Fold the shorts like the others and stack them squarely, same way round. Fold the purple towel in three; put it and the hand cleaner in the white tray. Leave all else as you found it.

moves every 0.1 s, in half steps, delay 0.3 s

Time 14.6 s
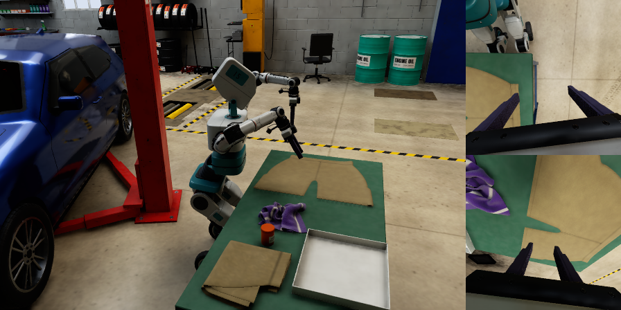C525 R585705685549587491518500598055e494655641 L593706820500600500518500598128e537642866

L498500501 B504499474
B503499481
R501500502 B502500489
L501500502 B501501496
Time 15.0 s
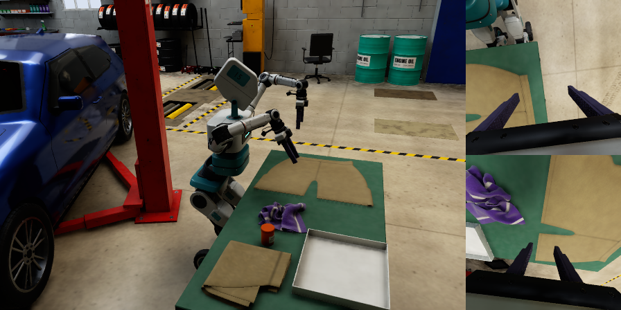C525 R576705670547587484532500595055e481655640 L603706802500600500532500595128e552642857

hold
hold
hold
hold
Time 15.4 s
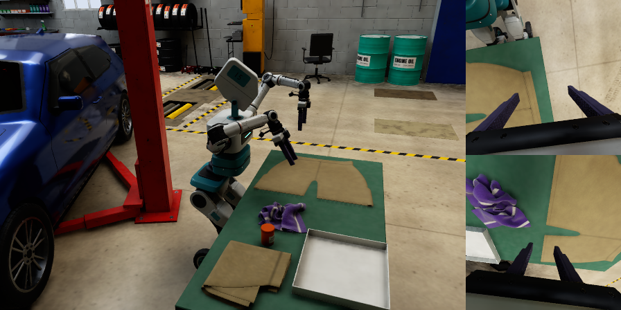C525 R573705666547587482536500593055e477654639 L605706797500600500536500593128e556642854

hold
B504500500
B516500500
B528500500
B531500500
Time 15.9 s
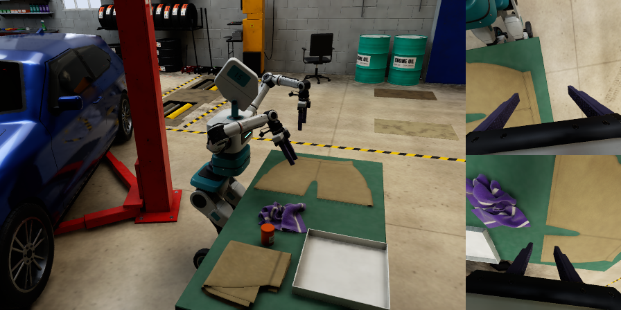C525 R573705666547587482536500593055e477654639 L605706797500600500536500593128e556642854

B522500500
hold
hold
hold
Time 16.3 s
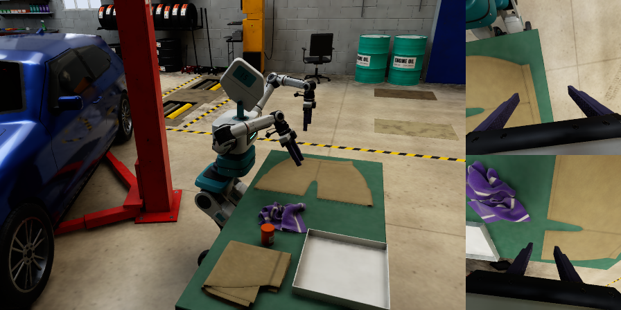C525 R581705663547587482536500593055e487654636 L613706794500600500536500593128e566642851

hold
hold
hold
hold
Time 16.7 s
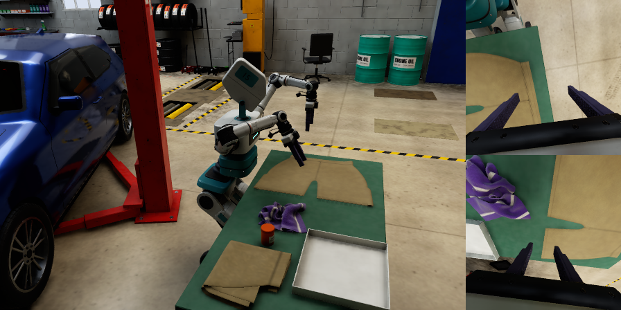C525 R584705662547587482536500593055e489654635 L616706793500600500536500593128e567642850

L501500502
L503498505499498498500
L509494511496496498500
L513492518493494497500e489504516
L518490527492494495500e483504522
L519486533491492493500e481506527
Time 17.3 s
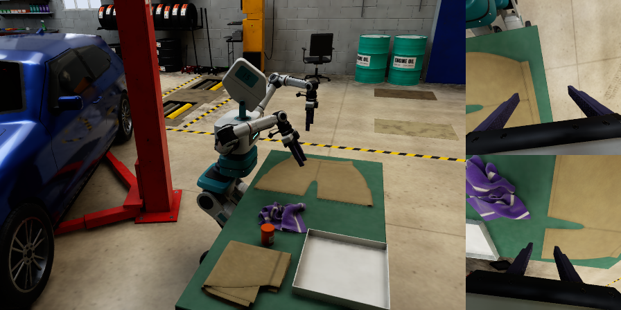C525 R584705662547587482536500593055e489654635 L617706794501600500535500594128e567642851

L523486540490490492500e478510534
L527486545488488491500e476514538
L527486549486488492500e473518541
L527486554485486490500e473524544
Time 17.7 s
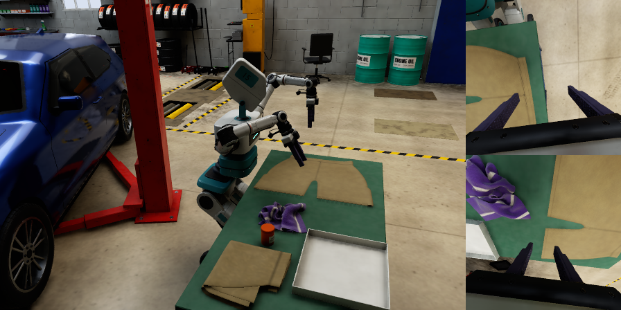C525 R584705662547587482536500593055e489654635 L621703800505600493530505595128e564644855

L527490558482486490500e470530548
L529496560480488491500e470536548
L529500560479488489500e474544546
L529506557478488490500e475550545
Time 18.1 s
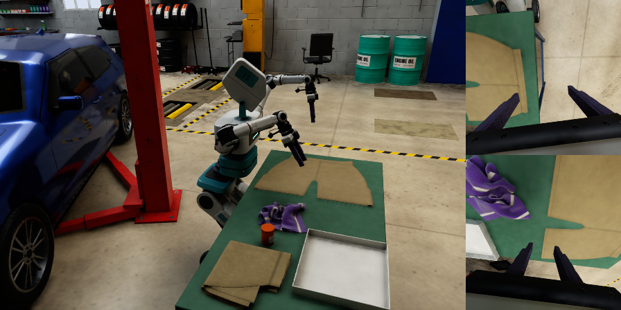C525 R584705662547587482536500593055e489654635 L627700812514597482521515597128e558648865

L529512553478488490500e479556543
L530520547478490490500e484562540
L530528535476494491500e490566534
L531534526476496491500e496570528
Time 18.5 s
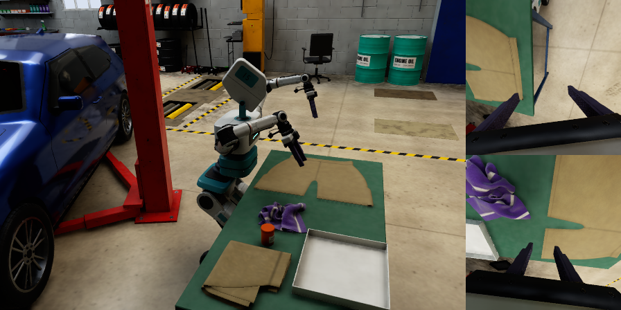C525 R584705662547587482536500593055e489654635 L632700823523592469515528595128e552658875

L534538510477500493500e510576520
L537540492477502493500e519576512
L539542475479504492500e522574506
L539538456479508489500e533568497
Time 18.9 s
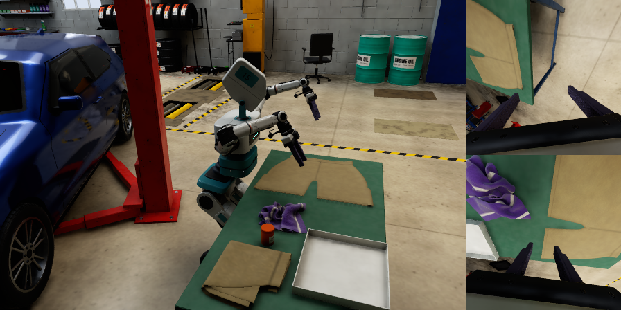C525 R584705662547587482536500593055e489654635 L640707832532581452513547587128e549674883

L540536439482512490500e543566486
Re500498500 L540532423485516490500e551560477
L539524409487518489500e557544471
L537516397490520487500e563536461
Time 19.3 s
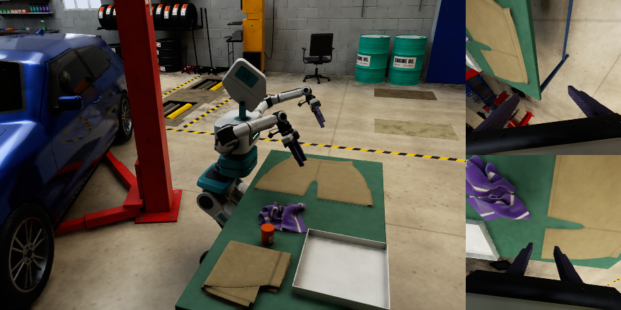C525 R584705662547587482536500593055e489655635 L647715827535571439520558579128e555690885

L531514391495522487500e566526454
L526510387499524487500e566516447
L522502385504526484500e564500443
L517498388509526483500e563488437
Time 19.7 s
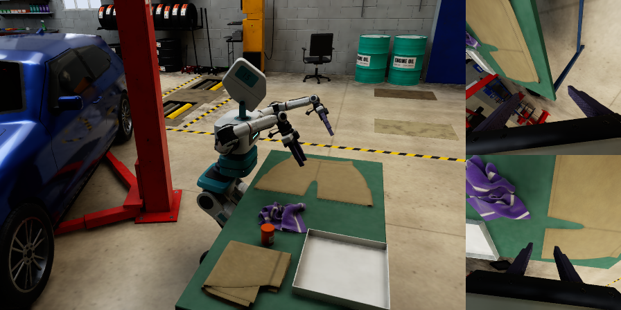C525 R584705662547587482536500593055e489654635 L657721804529561426538563568128e568702878

L511492393512526481500e559480435
L507490398516526479500e551466437
Re500504500 L506486408519524477500e544456437
Re500500500 L503482419522522478500e536450439
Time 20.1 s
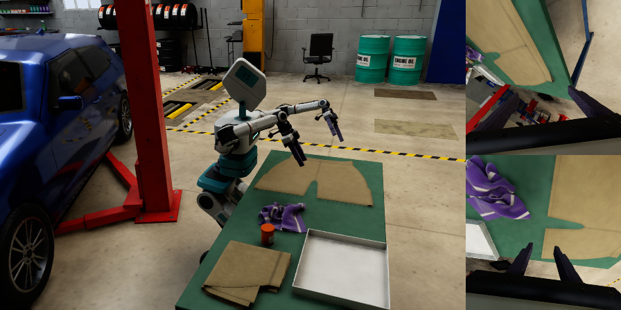C525 R584705662547587482536500593055e489654635 L662722782522561424556556561128e583702865

L501484434523522480500e528446441
L500488449524520481500e521446446
L498490466523518484500e514442452
L499492482522514487500e507446461
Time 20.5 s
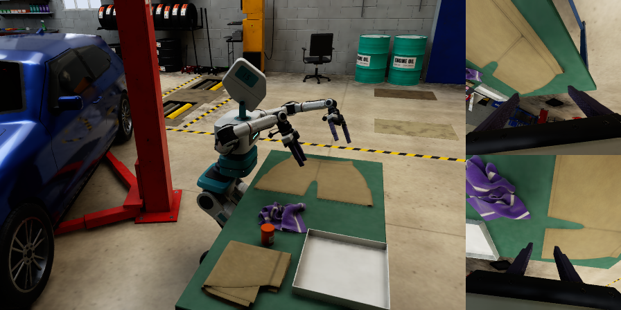C525 R584705662547587482536500593055e489654635 L664718759517570431577535554128e593693850

L499494494522512489500e501452469
L501496502523510491500
L501496509520508495500e498462473
L500496512519506496500e494462478
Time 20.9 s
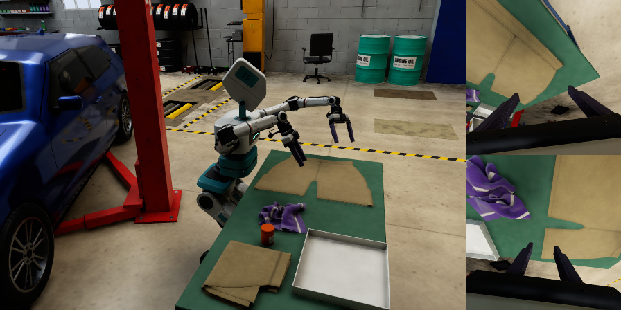C525 R584705662547587482536500593055e489654635 L664716752517580443586516548128e597681840

L502494515516504495500e494468482
L501494513512504497500e495476487
L501494513511502498500e496478489
L500496512509502499500e495482491
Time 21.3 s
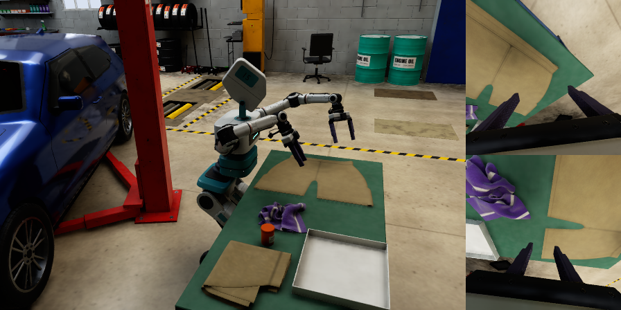C525 R584705662547587482536500593055e489654635 L664715754517587454590505544128e596672834

L501496509506502499500e496488493
L503496505
L501498502502500499500
hold
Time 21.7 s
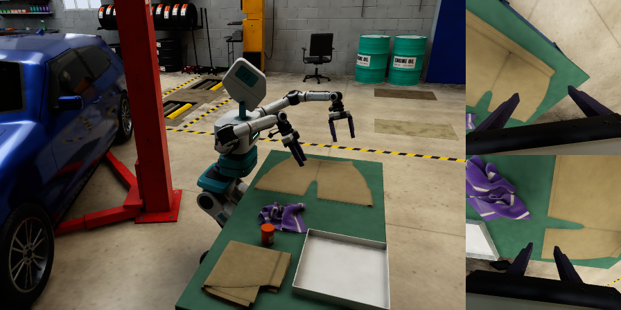C525 R584705662547587482536500593055e489654635 L664714757517590460590501543128e595667831

L500500500
hold
hold
R504502500502502499500 L500502500
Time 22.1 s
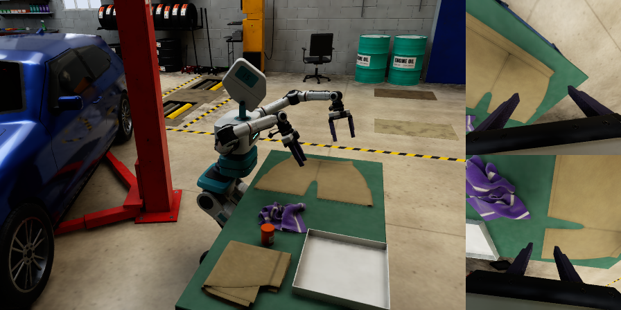C525 R584705662547587482536500593055e489654635 L664714758518591462591500542128e595667831

R508504498506508499500 L500504500500500500496
R516508495512514500500 L501506497
R522512494516520500500 L502506496500500500493
R526514494520524498500 L502508496
R531514493521526497503 L502510496500500500497
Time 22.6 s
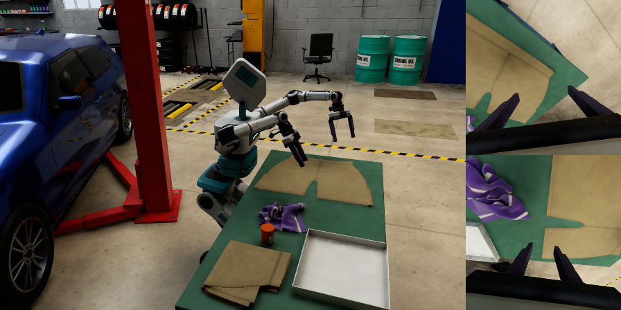C525 R585705661546587483540497592055e489655635 L664714758518591462591500542127e595667831

R531514493521526497500 L501510497
R531514493521526497500 L501510497500500500497
R531514493521526497500 L502510496
R533514492521526497500e518500503 L502510496500500500497
